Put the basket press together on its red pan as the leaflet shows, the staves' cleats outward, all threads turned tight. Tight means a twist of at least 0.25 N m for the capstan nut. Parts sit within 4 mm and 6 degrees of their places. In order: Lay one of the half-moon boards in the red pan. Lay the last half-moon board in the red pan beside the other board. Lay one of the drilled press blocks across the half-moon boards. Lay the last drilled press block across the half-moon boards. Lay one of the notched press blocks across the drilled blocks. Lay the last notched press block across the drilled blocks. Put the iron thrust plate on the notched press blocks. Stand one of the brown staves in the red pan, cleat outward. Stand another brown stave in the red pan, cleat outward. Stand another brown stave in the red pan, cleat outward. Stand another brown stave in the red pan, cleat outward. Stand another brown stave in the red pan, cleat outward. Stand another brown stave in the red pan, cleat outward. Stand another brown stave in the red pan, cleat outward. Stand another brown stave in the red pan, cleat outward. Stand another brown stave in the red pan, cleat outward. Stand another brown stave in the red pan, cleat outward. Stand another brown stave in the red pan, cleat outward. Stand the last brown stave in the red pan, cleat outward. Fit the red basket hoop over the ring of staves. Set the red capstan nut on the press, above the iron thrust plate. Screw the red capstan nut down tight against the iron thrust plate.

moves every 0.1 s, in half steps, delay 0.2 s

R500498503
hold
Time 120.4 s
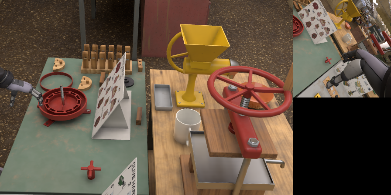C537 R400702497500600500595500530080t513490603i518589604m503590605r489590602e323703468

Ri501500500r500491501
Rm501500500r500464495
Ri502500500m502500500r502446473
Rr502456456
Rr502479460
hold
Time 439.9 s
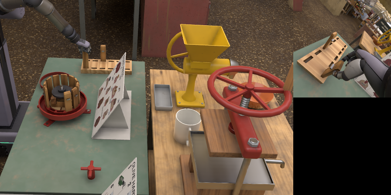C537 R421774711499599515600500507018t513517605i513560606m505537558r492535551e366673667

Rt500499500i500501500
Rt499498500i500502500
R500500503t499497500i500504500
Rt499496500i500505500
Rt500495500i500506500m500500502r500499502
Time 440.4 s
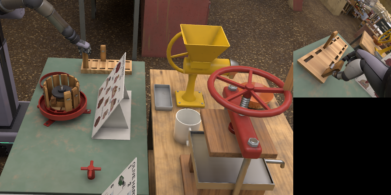C537 R421774711499599515600500507021t513515605i513562605m505537558r492535551e366673666

Ri500504500m500500503r500499503
Rt501499500m500500504r500499503
Rr500500503
hold
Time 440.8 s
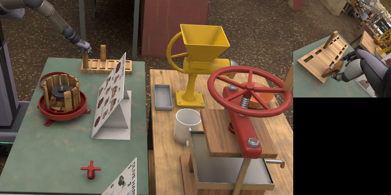C537 R421774711499599515600500507028t512511605i513567606m505537560r492534553e366673667

Rm500500501
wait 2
R499478501e489492491
R499460501e481480488
R499444501
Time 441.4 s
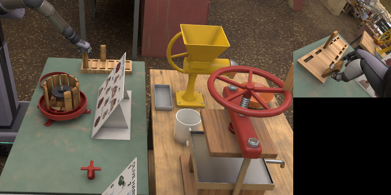C537 R421774711499599515600500507028t513511605i513568606m505537562r492534556e366673666

R499444501
R499458501
hold
hold
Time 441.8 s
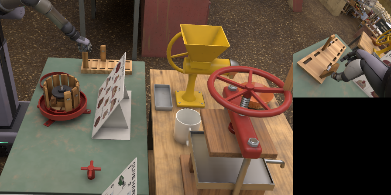C537 R421766711499599515600500507028t513511605i513568606m505537562r492534556e362667666

hold
hold
hold
Rt500499500i500501500m500500501
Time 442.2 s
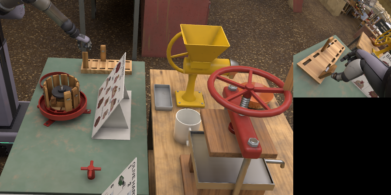C537 R421764711499599515600500507028t513511605i513568606m505537562r492534556e362666666

Rt500495501i501506501m499501510
Rt500487501i504513501m499511529
Rt500482499i505516500m499537540
Rt500484497i505513498m500549531
Ri504509498m501538515
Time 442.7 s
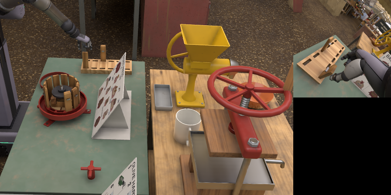C537 R421764711499599515600500507051t513500606i516580606m504546591r492534556e362666666

Rm501523502
hold
Rt500499500
hold
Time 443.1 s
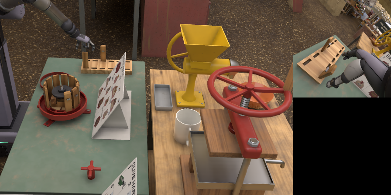C537 R421764711499599515600500507080t513490603i520589604m505586606r492534556e362666666

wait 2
R500464503500498500500t500510502i500492501m500492500
R508432506500492500500t500508502i500497501m500499500
R533408513497464500500t500510502m500498500r500500498
R560408518493434498500t500507500i500494500m500495500r500499500
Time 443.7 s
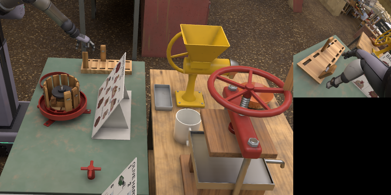C537 R421762711499599515600500508079t513494604i520585605m505585606r492534556e361662668

R568430521490402495500t500510500i500488500m500489500r500500501e520456611
R556462520490382492500t500509500i500489500m500489500r500500501e536504575
R514508509490368492500t500510500i500490500m500489500e544540530
R476542498492364491500t500510500i500489500m500488500e547554516
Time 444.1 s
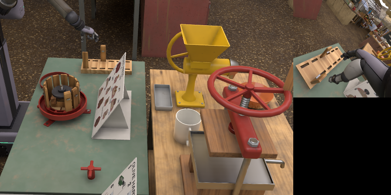C537 R430749714496599510590500544060t513504605i520576606m505578606r492534556e363653685

R447564492493366490500t500510500i500489500m500488500e546558515
R435574491495374488500t500510500i500489500m500488500e544558525
R444576495499400490500t500502499i500498499m500498499e539556524
R459568497502432493500t500504499i500497499m500497499r500500498e532550523
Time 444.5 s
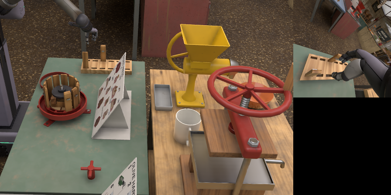C537 R427755713496600501535500594036t513516605i520564606m505564606r492534556e370662688

R477546499502464496500t500501500i500498500r500500499e521534514
R489524499t500504500i500496500m500496500r500500499
Rr500500498
Rt500501500r500500501
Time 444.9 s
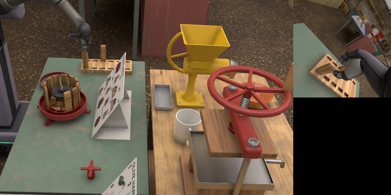C537 R421766712500600501497499600027t513520605i520560605m505560605r492534554e374668691

hold
hold
R497514503t500502499m500499500
R497528503500498500500t500506499i500498500m500498500r500500498
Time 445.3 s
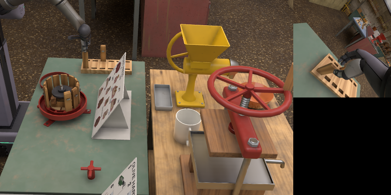C537 R421766712500600501496499600023t513522605i520557605m505558605r492534555e375669691

R496540501t500501500i500501500m501500500r500500501
R496540501t500503500i500499500m500499500r500500499
R496530501t500500501i500498500m500498500r500500501
R497516503499500499500t500502500i500499500m500498500
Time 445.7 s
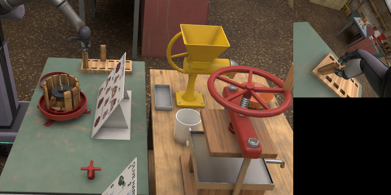C537 R420771712500600501495499600020t513525604i520557605m505557605r492534555e376673691

R499504501t500499500i500498500m500498500
Rt500503499i500499500
R499498501t500506498i500497499m500497499r500500498
Rt500503500i500496500m500496500r500500501
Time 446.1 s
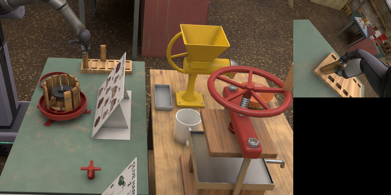C537 R420774712500600500495500600016t513525604i520555605m505555605r492534555e377674691

Rr500500501
Rt500498501m500499501r500500501
Rt500497500i500496500m500502500
Rt500497500i500496500
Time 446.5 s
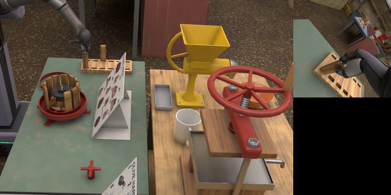C537 R420774712500600500495500600011t513528604i520551605m505552605r492534556e377674691

Ri500496500
Ri500495500
Ri500495500
Rt500504499i500499499m500498499
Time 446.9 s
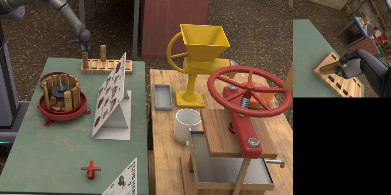C537 R420774712500600500495500600013t513525604i520548605m505554605r492534556e377674691

Rt501509498i499499498m500497499r500500498
hold
Rt501506499i499497499m500498500r500500497
Ri499495499
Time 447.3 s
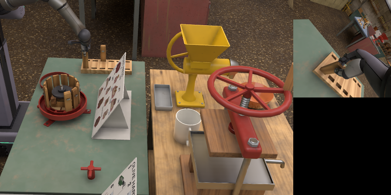C537 R420774712500600500495500600009t513528604i520549605m505551604r492534554e377674691

Rr500500498
Rt500504499i499494498m500499499r500500498
Rt500505499m500498499r500500498
hold
R499494501m500499500r500501498
R499486501
R497476503
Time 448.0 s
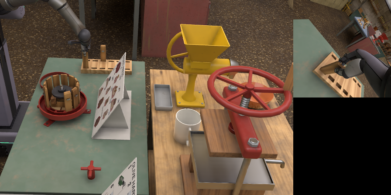C537 R420774712500600500495500600009t513527604i520548605m505550604r492534550e377674691

R497468503
R497458503
R499444501e483462496
R495438494500512500500
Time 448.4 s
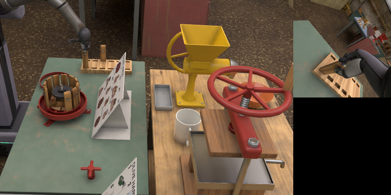C537 R420771712500600500495500600009t512527604i520548605m505550604r492535549e375670691

R491442484500534500500
R483454470500562500500t502506499m500498500r500501499
R478464458500586500500
R474472448500600500500e435440440
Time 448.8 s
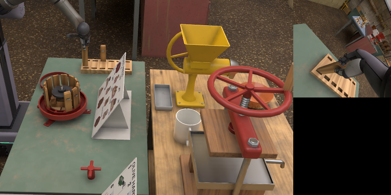C537 R420762711501600500505500600009t512527604i520547605m505550604r492535549e371662689

R471478445500608500500e428452425
R473484446500604500500e426470407
R472490452501594501500
R474494459500584503500e415538350
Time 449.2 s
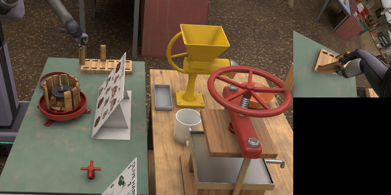C537 R416757702501600500558499582008t512527605i520547605m506549605r492536548e359653677

R474494456500584503500e402584327
R475488449500590503500e397614337
R479480438497600500500
R481472428497606500500
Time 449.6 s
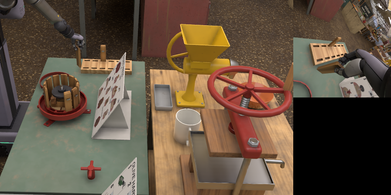C537 R412756695500600500590500544008t512527605i520547605m506549605r492536548e344663652

R484464420497610500500
R487458409499612499500
R489448396499610499500
R492440385497608500500e473490495
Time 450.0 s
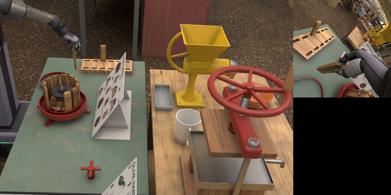C537 R409752683499600501599501486008t512527605i520547605m506549605r492536548e334672642

R496430379497602500500t502507498i499495499m499498498
R500424378497592503500
R504420377499582501500
R507418377499576501500e491476508
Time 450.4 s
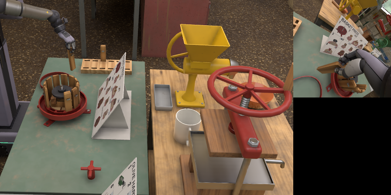C537 R408742664500600501574500432008t513527605i520547606m505549604r492536548e330670642

R506420376497572500500e498480510
R503426373497570500500e507482510
R497440370497572500500e514484512
R491454365499572501500e521490511
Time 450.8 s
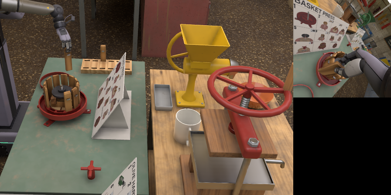C537 R408730644500600501539501408008t513527605i520547606m505549604r492536548e329667643

R481478363499572501500e522500507
R469502366499570501500e523512501
R459530372497564500500e520524495
R450554380497558500500e519528494
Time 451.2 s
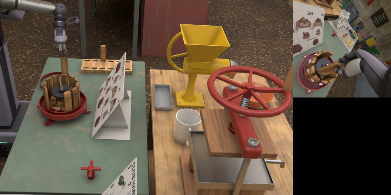C537 R407723622500600501499501400008t513527605i520547606m505549604r492536548e332667644

R448568393497552500500
R449572403497548500500
R458568422497538500500
R470558446497526500500
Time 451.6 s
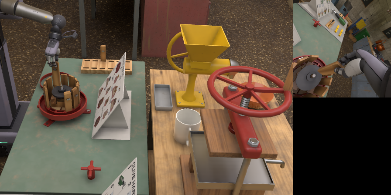C537 R399732602500600501466501406008t513527605i520547606m505549604r492536548e335672643

R483542470497514500500
hold
R496508496500504500500
hold
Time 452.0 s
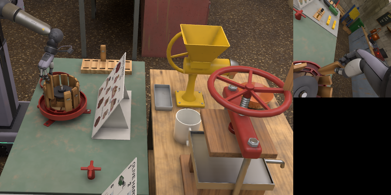C537 R394742593500600500453500412008t513527605i520547606m505549604r492536548e337676642

R499498501500500500500t500506498m501499500
hold
hold
hold
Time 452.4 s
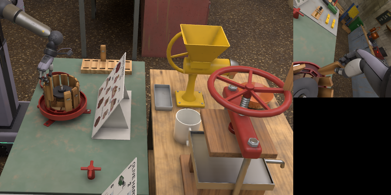C537 R394742593500600500452500412008t513527604i520547606m505550604r492536548e338676642

hold
R500532506500512500500
R501566507500520500500
R501588507500520500500
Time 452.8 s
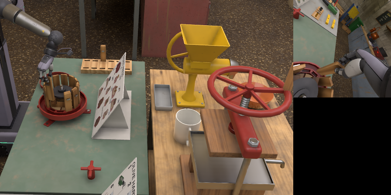C537 R394742593500600500452500412008t512527604i520547606m506550604r492536548e338676642

R501586504
R500558503
R497530503499502499500t502506498
R497512503e499512496
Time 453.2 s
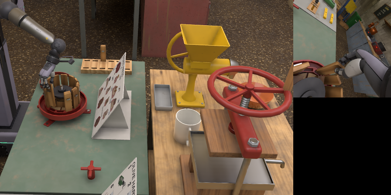C537 R394756593499600500444500417008t512527604i520547606m506550604r492536548e345682644

R497506503
R499508501
R499510501
R500514503
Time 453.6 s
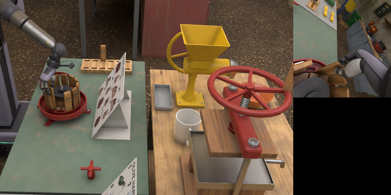C537 R394759593500600500443500418008t512527604i520547606m506550604r492536548e345683644

R500514503
hold
R499504501
hold
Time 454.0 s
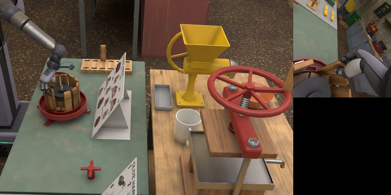C537 R394761594500600500443500418008t513527604i520547606m506550604r492536548e346684644

hold
R499478501
R499458501
R499440501
R497434503
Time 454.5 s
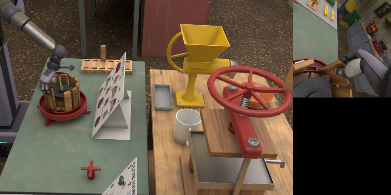C537 R394760593500600500443500418008t513527604i520547606m506550604r492536548e345683644

R497430500
R496432496
R496450496
hold
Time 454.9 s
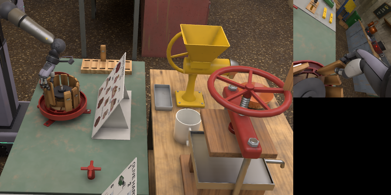C537 R394750593500600500443500418008t513527604i520547606m506550604r492536548e342678643

hold
Rt502506499m499497499
hold
hold
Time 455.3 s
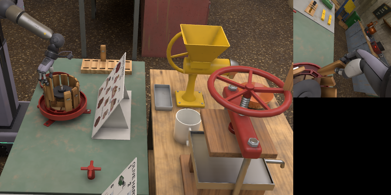C537 R394745592500600500443500418008t513527604i520547606m506550604r492536548e341677643

hold
R501532507496504504500e517518504
R502564511491508505500
R502586511
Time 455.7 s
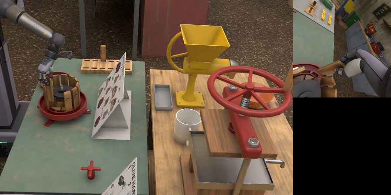C537 R394745592500600499443500418008t514527604i520547606m505549604r492536548e342678643

R502582509
R500556506
R497528503t500507498m500499499
R497512503
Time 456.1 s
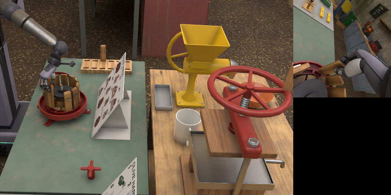C537 R394758594497600496440495420008t514527604i520547606m505549604r492536548e347683645

R499506501
R499508501
R499508501
hold
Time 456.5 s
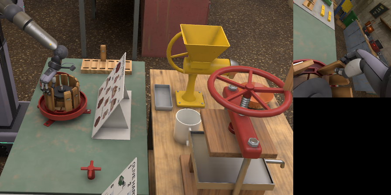C537 R394761594498600496440495420008t513527604i520547606m505549604r492536548e348684645

hold
hold
hold
hold
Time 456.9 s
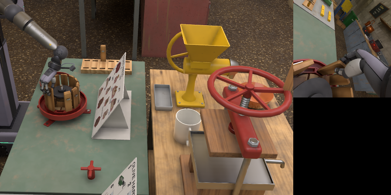C537 R394761594498600496440495420008t513527604i520547606m505549604r492536548e348684645

R500484503
R500462503
R500442500
R497430500e478476493
R494426500e479478492
R494428497e478480493
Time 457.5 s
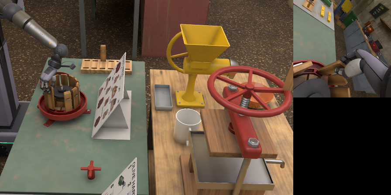C537 R394757593498600496440495420008t513527604i520547606m505550604r492536548e347682645

R496448498
R497470500
R499488501
hold
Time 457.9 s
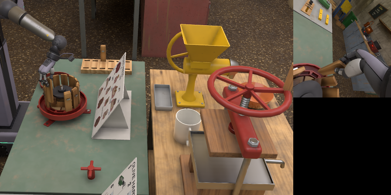C537 R394746593498600496440496420008t513527604i520547606m505550604r492536548e343678644

hold
hold
hold
R500530506501500499500
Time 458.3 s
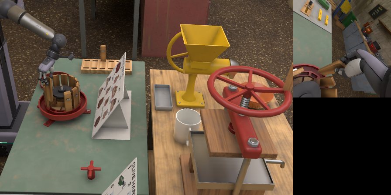C537 R394745593498600496440495420008t513527604i520547606m505550604r492536548e343678644

R502564509502500496500
R501586507
R501584504
R500556503
R500528503
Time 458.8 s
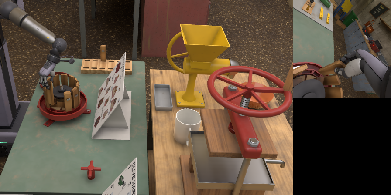C537 R394755593499600497440497420008t513527604i520547606m505550604r492536548e346682644

R500510503
R497506503
R497508503
R499508501
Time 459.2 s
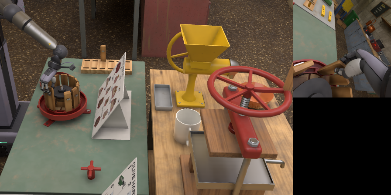C537 R394761594499600497440497420008t513527604i520547606m505550604r492536548e347684645

R499506501
hold
hold
Rt501506499i499494498m500498500
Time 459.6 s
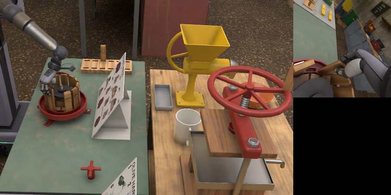C537 R394762593499600497440497420008t513527604i520547606m505550604r492536548e348685645

hold
hold
R497502503
R497506503
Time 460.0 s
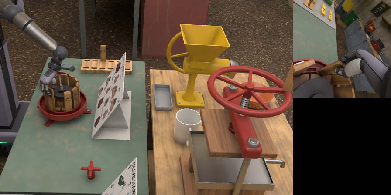C537 R394762593499600497440497420008t512527605i520546606m505549604r492536548e348685645

hold
hold
hold
R500498503
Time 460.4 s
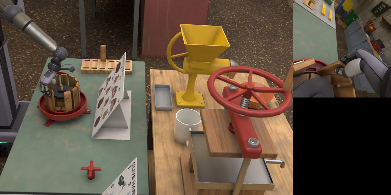C537 R394763594499600497440497420008t512527605i520546606m505549604r492536548e348685645

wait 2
R499510501
R499520501
R499520501
Rt501505498i499496498m500499499
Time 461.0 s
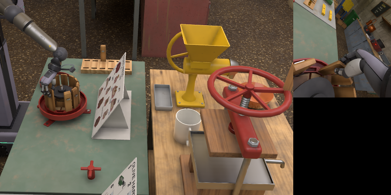C537 R394764594499600497440497420008t512527605i520546606m505549604r492536548e349686645

Rt500502500i500499500m500499500
Rt500499500i500501500m500501500
Rt500498500i500502500m500502500
Rt500497500i500503500m500504500
